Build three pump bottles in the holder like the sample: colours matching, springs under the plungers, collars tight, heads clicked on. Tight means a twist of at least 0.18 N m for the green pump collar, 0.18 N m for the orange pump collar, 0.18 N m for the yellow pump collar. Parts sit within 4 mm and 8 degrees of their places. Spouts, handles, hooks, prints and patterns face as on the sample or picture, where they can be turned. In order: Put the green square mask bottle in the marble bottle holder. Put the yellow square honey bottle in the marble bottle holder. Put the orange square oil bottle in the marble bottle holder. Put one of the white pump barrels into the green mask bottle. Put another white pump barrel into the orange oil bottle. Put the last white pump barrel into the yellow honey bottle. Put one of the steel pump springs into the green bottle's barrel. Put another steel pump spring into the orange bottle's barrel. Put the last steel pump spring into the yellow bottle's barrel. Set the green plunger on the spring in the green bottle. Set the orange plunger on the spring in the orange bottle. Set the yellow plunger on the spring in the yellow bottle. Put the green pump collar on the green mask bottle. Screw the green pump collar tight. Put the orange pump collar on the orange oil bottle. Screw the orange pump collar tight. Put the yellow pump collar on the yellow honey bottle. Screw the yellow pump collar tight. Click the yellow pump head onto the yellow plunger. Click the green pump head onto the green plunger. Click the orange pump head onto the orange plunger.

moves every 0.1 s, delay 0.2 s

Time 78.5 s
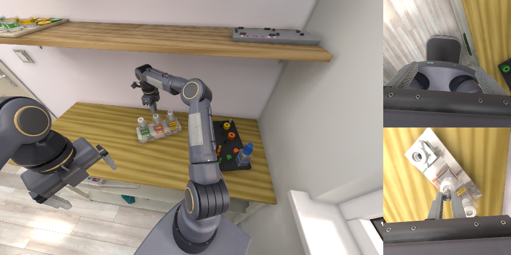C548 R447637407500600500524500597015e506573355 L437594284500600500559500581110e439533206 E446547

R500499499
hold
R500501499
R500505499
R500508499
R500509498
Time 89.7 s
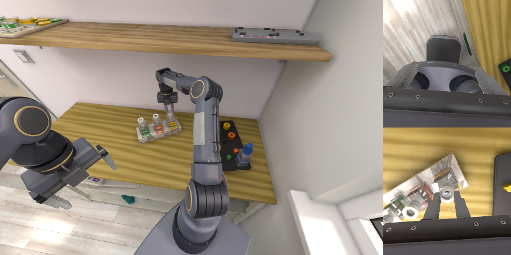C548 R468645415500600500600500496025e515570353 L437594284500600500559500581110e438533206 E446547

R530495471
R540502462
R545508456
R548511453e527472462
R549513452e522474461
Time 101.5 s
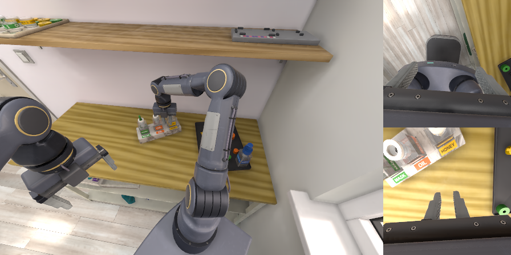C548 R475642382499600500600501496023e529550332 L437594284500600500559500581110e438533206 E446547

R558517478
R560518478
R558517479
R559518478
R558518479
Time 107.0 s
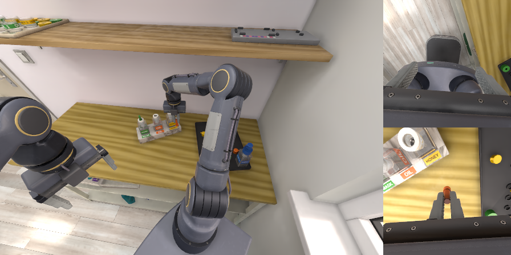C548 R474639393500600500600499496011e523556341 L437594284500600500559500581110e438533206 E446547

R450487525e460530525
R461495519
R474502512
R489502505
hold
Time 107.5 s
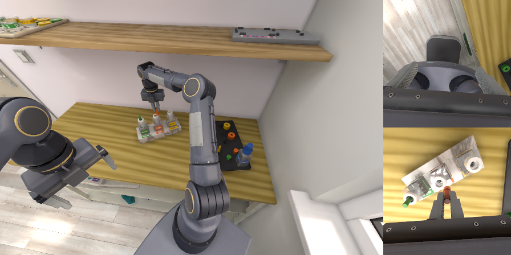C548 R448634406501600500600499496011e505569353 L437594284500600500559500581110e439533206 E446547

R501499499
hold
hold
R501503498
R501507498
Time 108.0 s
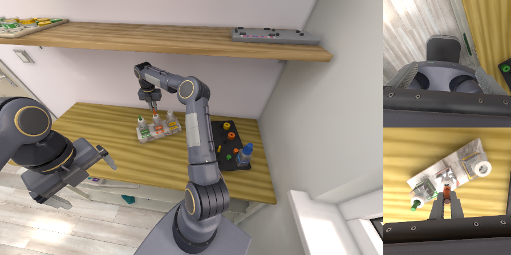C548 R447635407500600500600500497011e504570353 L437594284500600500559500581110e438533206 E446547

R501509499
R500510499
R500511499
R500512499
R500512499
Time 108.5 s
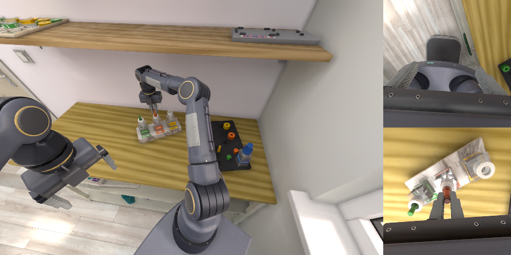C548 R447640407500600500600500496011e504571354 L437594284500600500559500581110e438533206 E446547

R501510499
R501506499
hold
hold
R500500499
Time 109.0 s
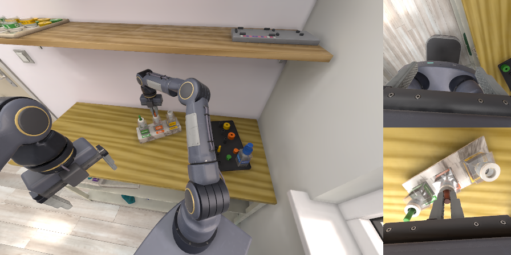C548 R447643407500600500600500496011e504572355 L437594284500600500559500581110e438533206 E446547

R500499499500500500512
hold
hold
hold
hold
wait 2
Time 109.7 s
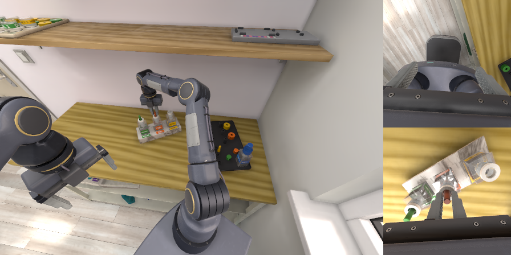C548 R447643407500600500600500496023e504572354 L437594284500600500559500581110e438533206 E446547

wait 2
R500488498
R502477498
R509473495
R519478491
R534492485e531481488
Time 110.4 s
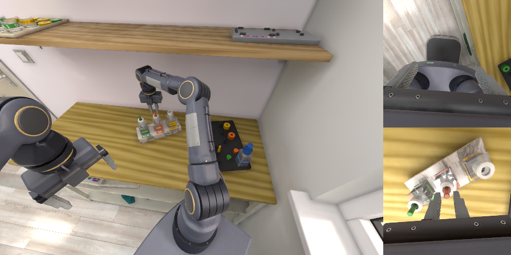C548 R449636406500600500600500497023e505569352 L437594284500600500559500581110e439533206 E446547

R547507479e541479484
R556516476
R559518474
R559518474
R560519473
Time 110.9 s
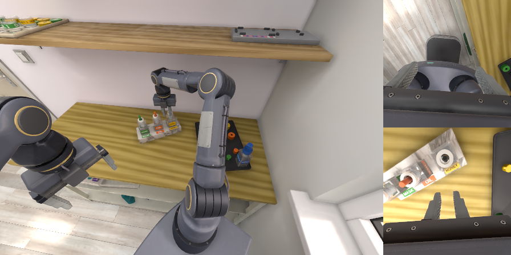C548 R473639396500600500600500497023e524557342 L437594284500600500559500581110e438533206 E446547

R560519473
R559518474
R559518474e514487474
R559519474
R560520473
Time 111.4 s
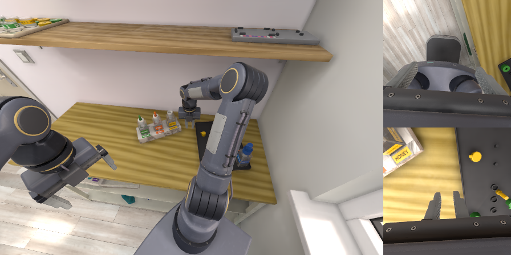C548 R505650383500600500600500497023e535547326 L437594284500600500559500581110e438533206 E446547

R558519474
R556519476
R553520477
R539516483
R525512488
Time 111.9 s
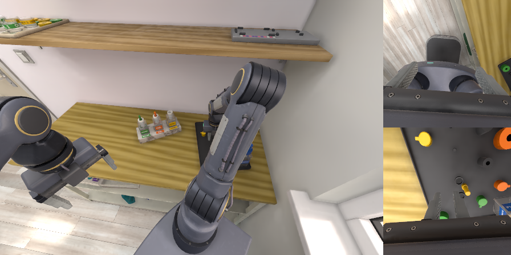C548 R536662370500600500600500496023e538544318 L437594285500600500559500581110e438533206 E446547

R512506493
hold
hold
hold
hold
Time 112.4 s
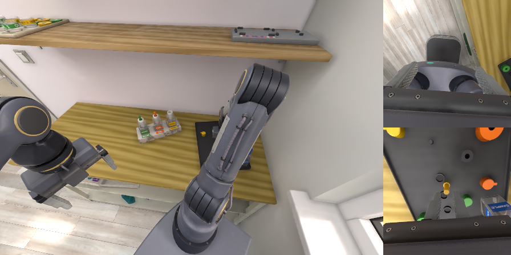C548 R543665367500600500600500496023e540544318 L437594284500600500559500581110e438533206 E446547

R500509500
R499519500e512511512
R499521499
R500516498
R500508499
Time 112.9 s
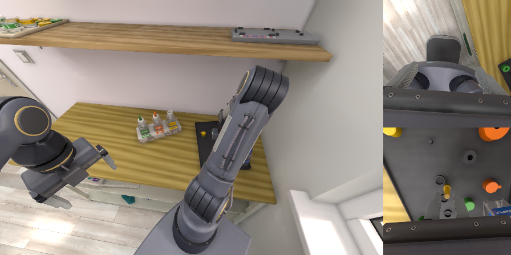C548 R543671367500600500600500496023e543548322 L437594284500600500559500581110e438533206 E446547

R500502499
hold
R500499499500500500485
hold
hold
hold
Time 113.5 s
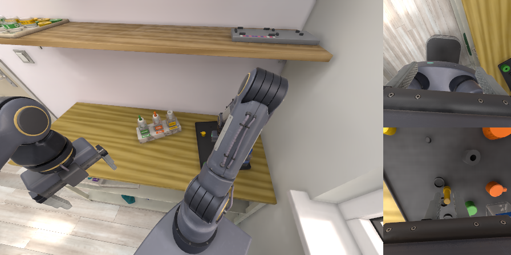C548 R543674367500600500600500496023e544549324 L437594284500600500559500581110e438533206 E446547

hold
hold
R500499499501500500497
R500499499501500500497
R500499499500500500497
R500499499500500500497
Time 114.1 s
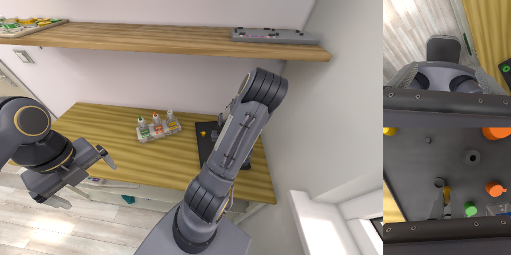C548 R543674367500600500600500496011e544549324 L437594284500600500559500581110e438533206 E446547

R500499499500500500497
R500498498500500500497
R500489499500500500497
R499479500500500500497
R492474504500500500497
R483474509500500500497
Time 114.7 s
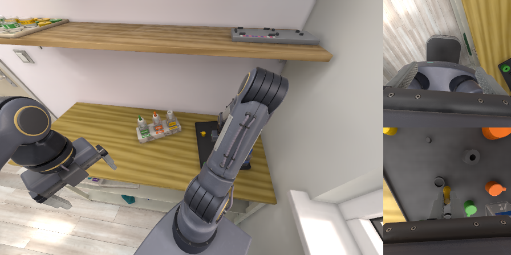C548 R542671367500600500600500497011e542547321 L437594284500600500559500581110e438533206 E446547

R469472519500500500497
R458471527500500500497
R451473531500500500497
R448475532500500500497
R447476532500500500497e498512522
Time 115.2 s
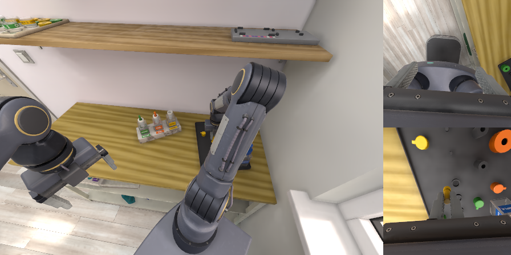C548 R525655379500600500600500496011e537545321 L437594284500600500559500581110e438533206 E446547

R446477533501500500497
R446478534501500500497
R447478533500500500497
R446478533500500501497
R448479533501500501497
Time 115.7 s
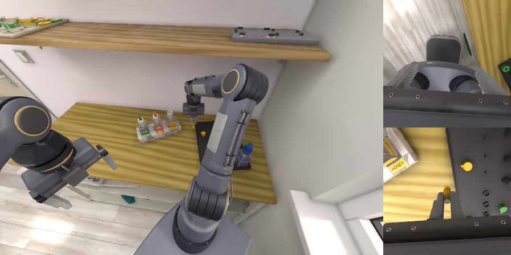C548 R499644396501600500600499496011e532553336 L437594284500600500559500581110e438533206 E446547

R449479532501500500497e470527532
R455482528500500500497e468527529
R465491521500500500497e472523521
R478499513501500500497
R490501506501500500497
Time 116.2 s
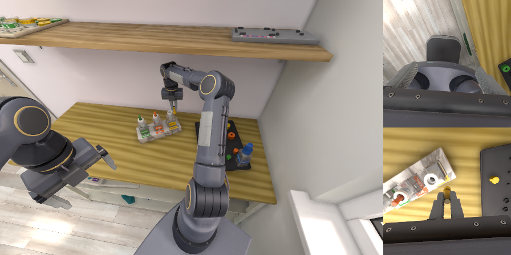C548 R472634413500600499600499496011e517566351 L437594284500600500559500581110e438533206 E446547

R498499501501500501497
R501499499501500501497
R501499499501500500497
R500499499500500500497
R500499498500500500497
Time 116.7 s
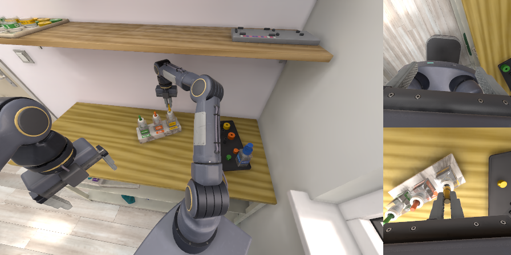C548 R468635415500600500600500496011e515568352 L437594284500600500559500581110e438533206 E446547

R500499498500500500497
R500502498500500500497
R500506498500500500497
R500509498500500500497
R500510498500500500497
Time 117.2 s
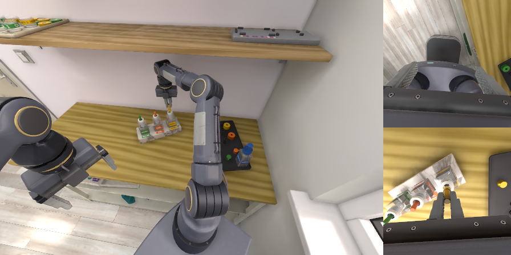C548 R468636415500600500600500496011e515569353 L437594284500600500559500581110e438533206 E446547

R500512499501500500497
R500512499501500500497
R500512498
R500510498
R500506499
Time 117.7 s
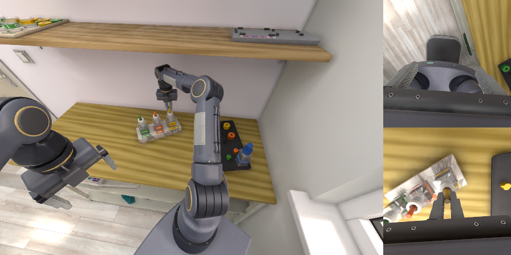C548 R468642415501600501600499496011e515570354 L437594284500600500559500581110e438533206 E446547

hold
hold
hold
R500500499
R500499499500500500512
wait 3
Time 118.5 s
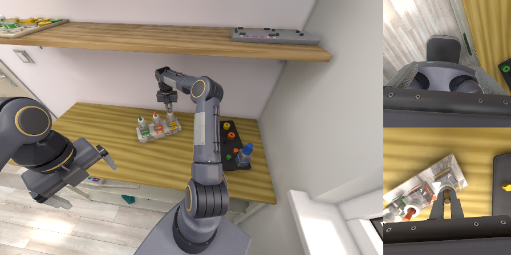C548 R468643415501600500600499496011e515570354 L437594284500600500559500581110e438533206 E446547

hold
hold
hold
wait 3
R501489498
R501479497500499500533
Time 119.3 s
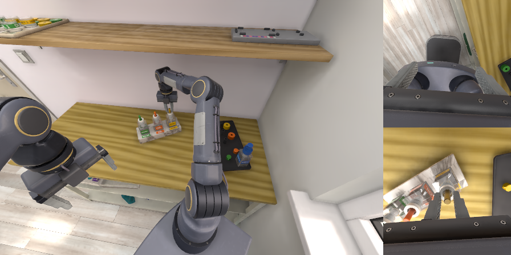C548 R468643415500600500600500496023e515570354 L437594284500600500559500581110e438533206 E446547

R504474493500497500500
R508477487500494500500
R517490476500489500500
R524505467500484500500e529480480
R528515462500482500500
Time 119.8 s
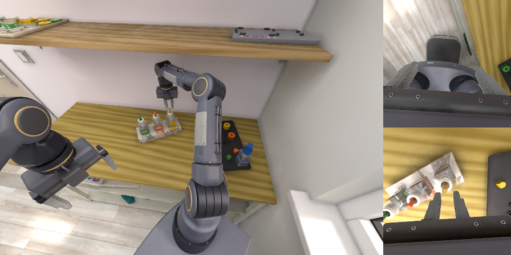C548 R472634410500600501600500506040e519563348 L437594284500600500559500581110e439533206 E446547

R530518459500481500500
R530518458499480500500
R530518457499480500500
R530518458499480500500
R531519457500480500500
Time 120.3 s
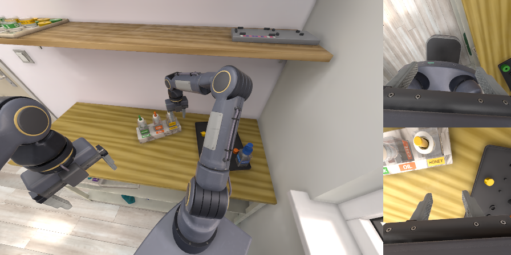C548 R487643389500600501591500541056e532551333 L437594284500600500559500581110e438533206 E446547

R531518458500480500500
R530518458499480500500
R530519458499480500500
R530519458500480500500
R531519458500480500500
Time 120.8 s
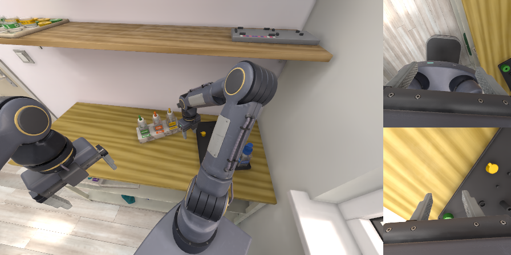C548 R504654367500600500570500572056e534542318 L437594284500600500559500581110e438533206 E446547

R531520458500480500500
R529520460500481500500
R526519464500483499500
R520516471500487499500
R513512481500493500500
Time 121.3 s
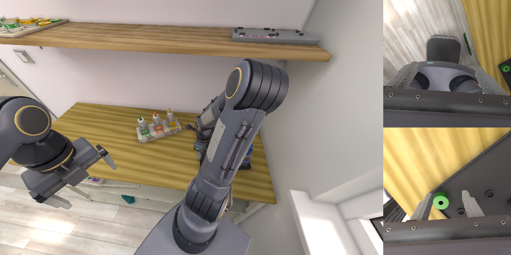C548 R518664347499600500543500590056e532538309 L437594285500600500559500581110e438533206 E446547

R507506491
hold
R500499499
hold
R500501499
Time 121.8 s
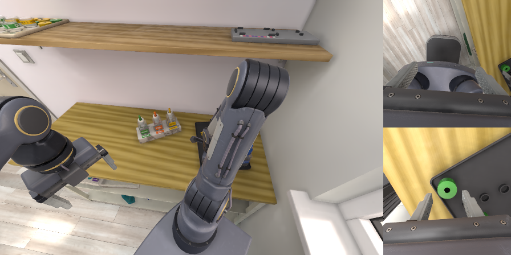C548 R523669341500600500535500594056e532539310 L437594285500600500559500581110e438533206 E446547

R500510499e513509513
R500520499e520516525
R500523500500500500500
R499519499
R499510499
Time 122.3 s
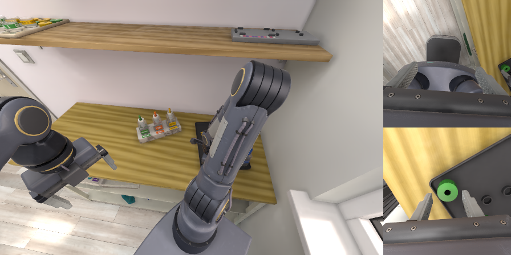C548 R523675341500600500535500594056e539544319 L437594285500600500559500581110e438533206 E446547

hold
hold
R501499499500500500482
hold
R500499499
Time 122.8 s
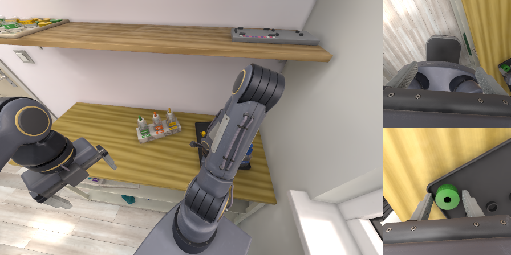C548 R523679341500600500535500594056e540546322 L437594285500600500559500581110e438533206 E446547

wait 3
R500499499500500500495
hold
hold
R500491499
R499482500
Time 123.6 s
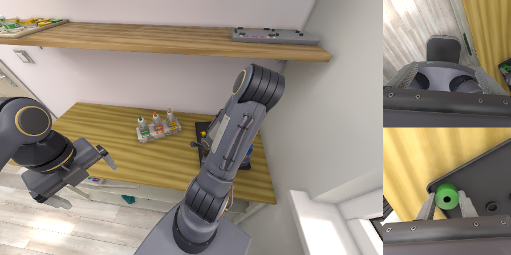C548 R523679341500600500535500594042e540546322 L437594284500600500559500581110e438533206 E446547

R493478502500498500500
R485480507500495500500
R473479516500489500500
R463477522500484500500
R457476525500482500500
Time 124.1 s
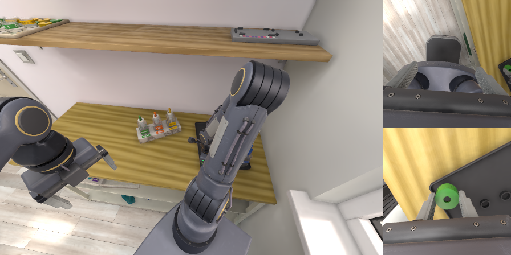C548 R518670344500600500530500596042e535541314 L437594285500600500559500581110e438533206 E446547

R454477526500481501500
R454478526500482501500
R454478526500482500500e504514525
R454478526501481500500e503518530
R454478527501481501500
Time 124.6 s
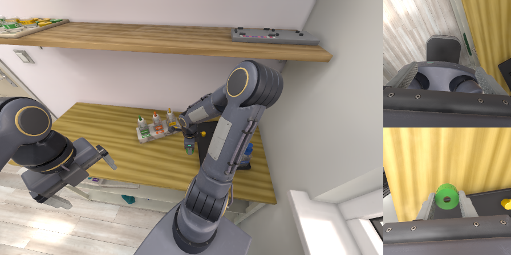C548 R494657358500600499496501600042e535544322 L437594284500600500559500581110e438533206 E446547

R454478527500481501500
R454479526500481500500
R453479527501481500500
R453479527501481500500
R453479527500482500500
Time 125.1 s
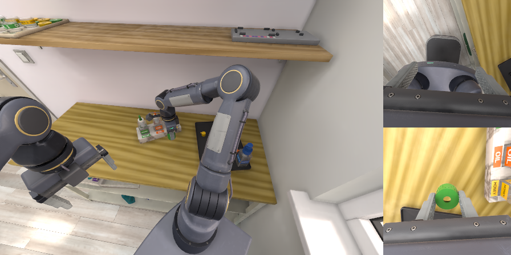C548 R467645374500600499458501591042e530556340 L437594284500600500559500581110e438533206 E446547

R453480527500482501500
R454481526501482501500e463527524
R454482527501481500500
R455484527501482500500
R458488524501484501500
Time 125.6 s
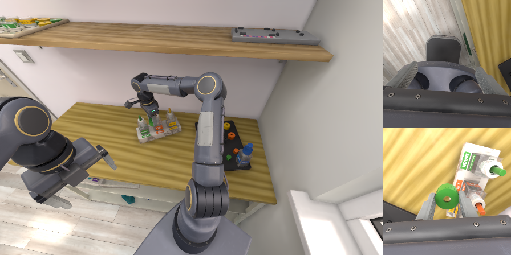C548 R444635388500600499431501573042e510570354 L437594284500600500559500581110e438533206 E446547

R468495518501489501500
R480501512501494500500
R490502506
hold
hold
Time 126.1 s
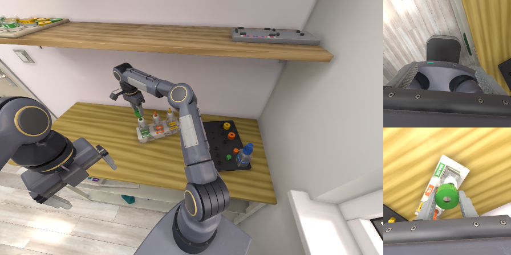C548 R427633398501600499417501556042e492579356 L437594284500600500559500581110e439533206 E446547

hold
R501502499
R501506500
R501509500
R501509499
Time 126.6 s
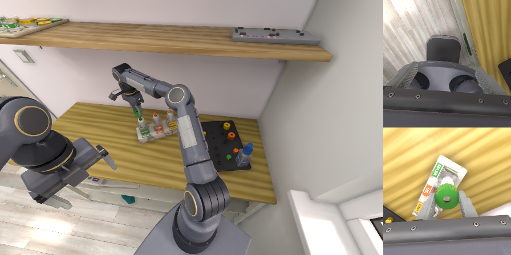C548 R427634399500600499417501556042e492580356 L437594284500600500559500581110e439533206 E446547

R501509498
R500509498
R500511499
R500513499
R501514498
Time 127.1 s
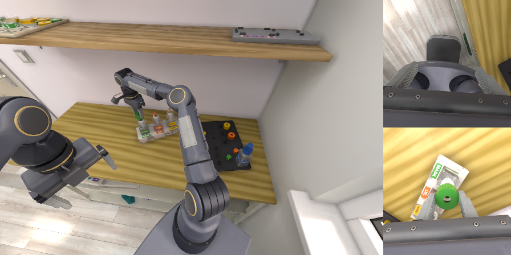C548 R427639399500600499417501556042e493581357 L437594284500600500559500581110e439533206 E446547

R501513498e503508504
R500507498
hold
hold
hold
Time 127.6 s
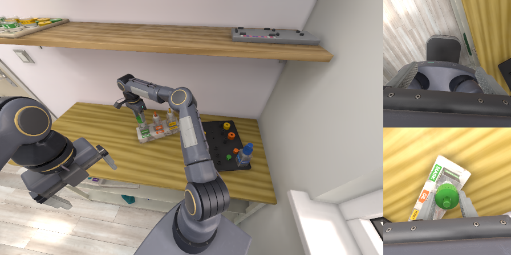C548 R427645399500600500417501556042e494584359 L437594284500600500559500581110e439533206 E446547

R500500499500518500500
R500500499500537500500
R501500499500548500500
R501500499501553500500e498497499
R500500499501555500500
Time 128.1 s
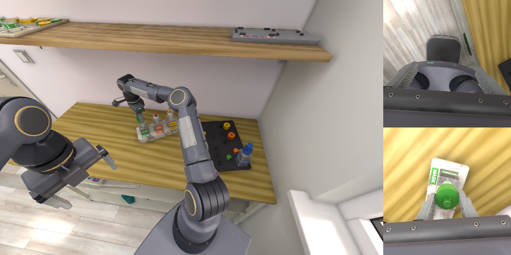C548 R427645399500600499459501591042e493582358 L437594284500600500559500581110e439533206 E446547

R501500499500556500500
R501500499500557500500
R500500499500555499500
R500500499500556499500e495498497
R501500499500557499500
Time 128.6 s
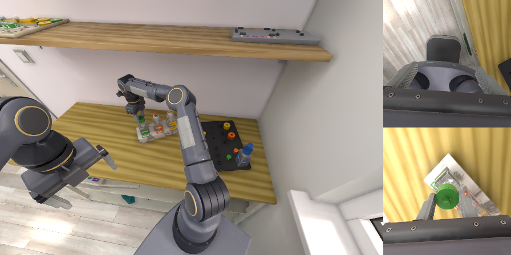C548 R426646399500600499558501582042e492579356 L437594284500600500559500581110e439533206 E446547

R501500499500557500500
R501500499501556499500
R501500499500555499500e495497497
R501500499500556499500
R501500499500556499500
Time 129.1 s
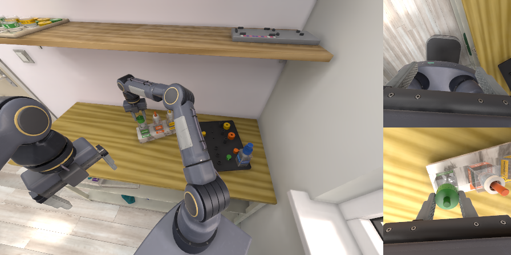C548 R426646399500600499600500491042e490577354 L437594284500600500559500581110e439533206 E446547

R501500499500556499500
R501500499500556499500e496498497
R501500498500556499500
R501500498500556499500
R501500498500555499500
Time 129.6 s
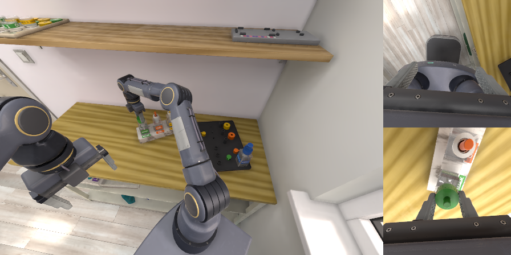C548 R426646399500600499542500409042e488574352 L437594284500600500559500581110e439533206 E446547

R501500498500551500500
R501500498500544500510e497499498
R500500499500526499508
R500500499500509499500
hold
